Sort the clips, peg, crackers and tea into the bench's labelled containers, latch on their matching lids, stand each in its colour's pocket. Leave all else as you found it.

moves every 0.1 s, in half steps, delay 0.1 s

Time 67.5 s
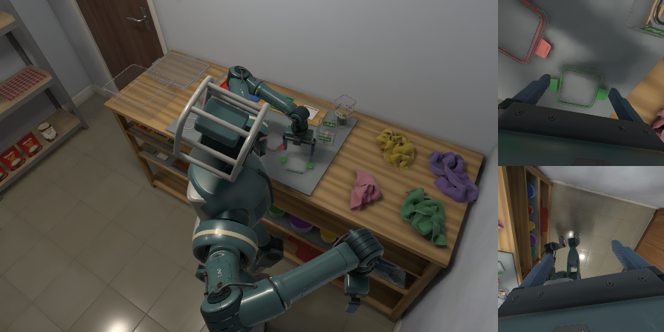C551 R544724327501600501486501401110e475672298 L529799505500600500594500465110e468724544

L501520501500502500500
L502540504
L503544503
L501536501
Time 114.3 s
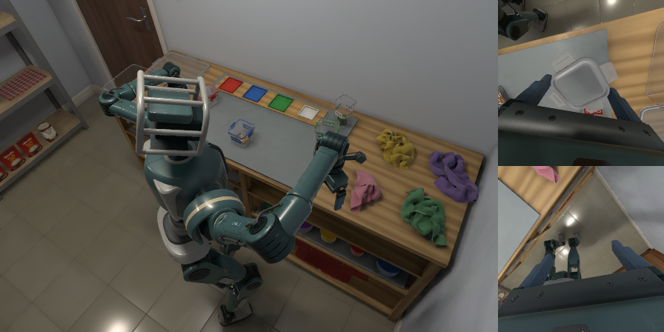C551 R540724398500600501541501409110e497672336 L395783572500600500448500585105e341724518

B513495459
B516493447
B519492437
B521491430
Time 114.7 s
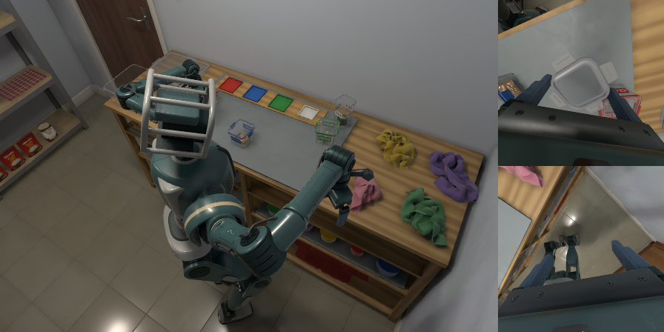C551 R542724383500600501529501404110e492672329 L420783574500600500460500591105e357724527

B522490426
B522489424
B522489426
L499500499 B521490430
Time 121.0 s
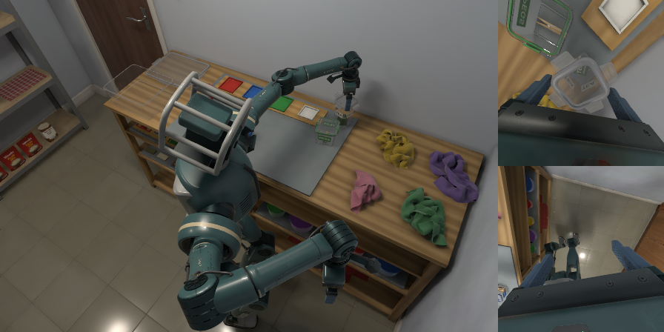C551 R533724333501600501486501401110e463672304 L587777556501600500509500600105e514726536

hold
L499514501
hold
hold
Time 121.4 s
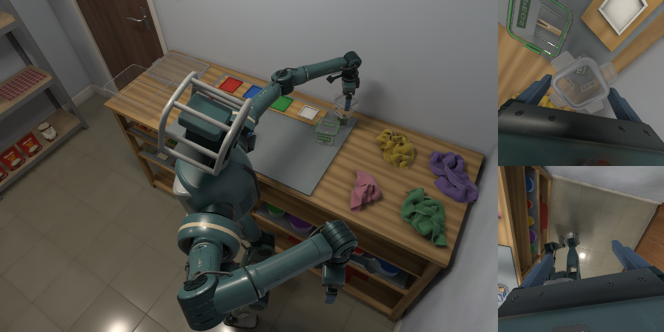C551 R532724333501600501486501401110e463673304 L587777556501600500509500600105e514726536

L499506501
L499498501
L499492501
L499486501
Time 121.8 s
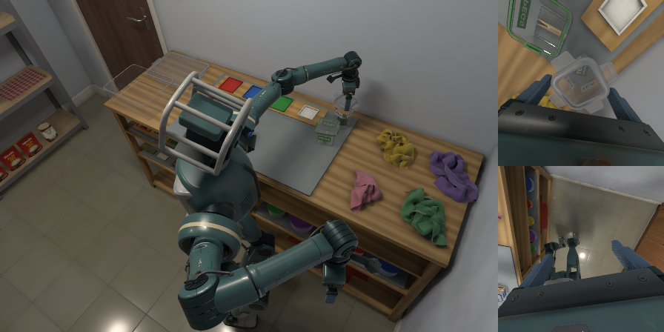C551 R533724333501600501486501401110e463673304 L587777557500600500509500600105e514726536

hold
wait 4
L500498500
L499498501
hold
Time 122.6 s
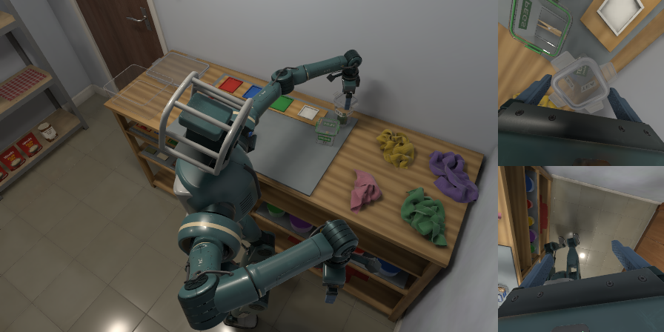C551 R533724333501600501486501401110e463673304 L587775557500600501509499600105e514726536

hold
hold
L499506499
L499514499499500501510
L500512500
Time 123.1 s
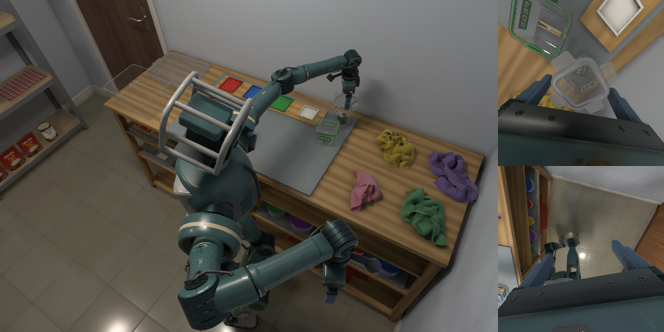C551 R533724333501600501486501401110e463673304 L586775557500600501509499600105e514726536

hold
L500490500
L500482500
L500480500
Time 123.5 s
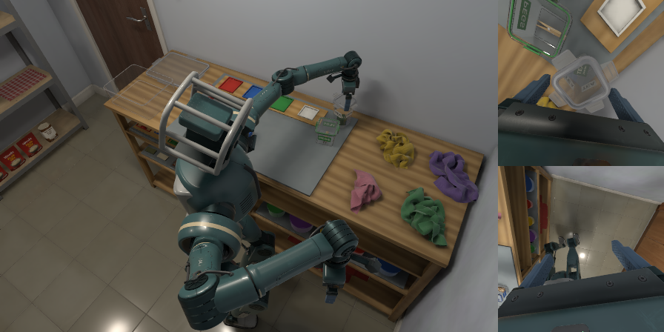C551 R533724333501600501486501401110e463673304 L586776557499600500509500600110e514726536

L500486500500508500500
L500492500500544500500
L500498500500582500500
L500500500500604500500
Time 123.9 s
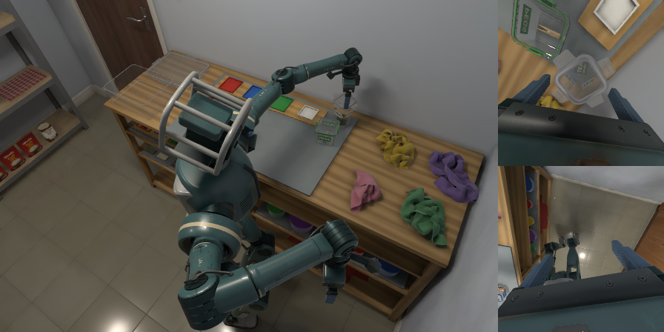C551 R533724333501600501486501401110e463673304 L586773557500600500521500598110e515725536

L500502500500600500500
L500504500500564500500
L500508500500526500500
L500516500
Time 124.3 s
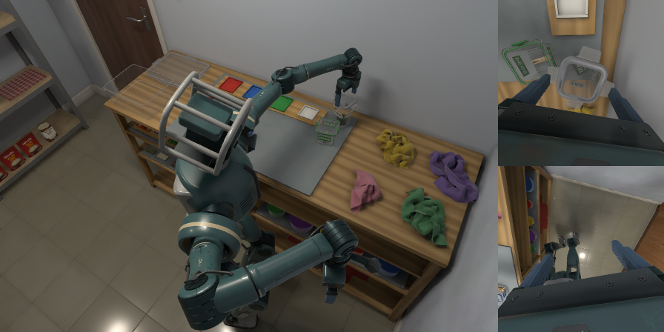C551 R533724333501600501486501401110e463673304 L586773557500600500576500565110e514725536

L500526500
L500530500499498501500
L500532500499498501460
L500522500497500503460
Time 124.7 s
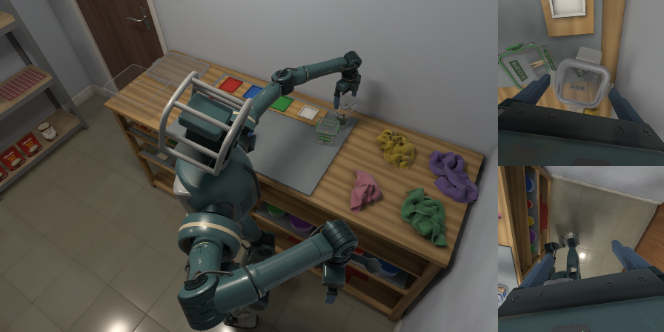C551 R533724333501600501486501401110e463673304 L586778557499600500577501564110e514727536

L499512499497500503460
L497514497497500503490
L497520497497500503490
L500524500500500500490
